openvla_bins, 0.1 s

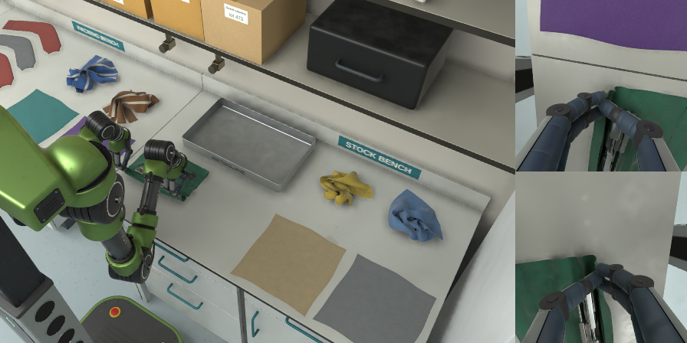R -279 68 1734, -8 74 67, -53 53 -66, 0, tips 0 -6 145, 12 2 147, -12 2 147. L -484 -24 1816, -7 73 68, 49 -56 67, 0, tips 0 6 145, 12 -3 147, -12 -4 147. Base. Camera 1437, -1 -64 -77

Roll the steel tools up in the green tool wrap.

128 128 128 128 128 128 0 128 128 128 128 128 128 128 128 128 128 128 128 128 128 128 0 128 128 128 128 128 128 128 128 128 128 128 128
